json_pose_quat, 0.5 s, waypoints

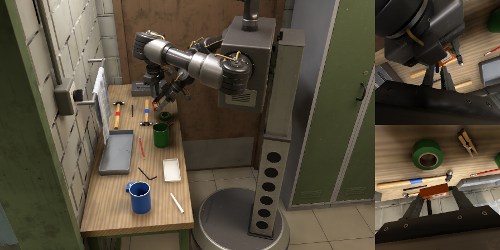R 482 -59 85, 64 36 -68, -49 87 0, 69. L 495 -77 136, 0 0 -100, 30 96 0, 17. Base. Camera -58 1333 971, 22 -80 -56, -97 -26 -1
{"right": {"position": [0.482, -0.059, 0.085], "rotation": [0.386, -0.233, 0.887, 0.101], "gripper": 0.069}, "left": {"position": [0.495, -0.077, 0.136], "rotation": [0.001, 0.149, 0.989, -0.002], "gripper": 0.017}, "base": [0.000, 0.000, 0.000]}

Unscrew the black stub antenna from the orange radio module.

{"right": {"position": [0.481, -0.060, 0.085], "gripper": 0.059}, "left": {"position": [0.495, -0.078, 0.135], "rotation": [0.001, 0.574, 0.819, -0.004]}}
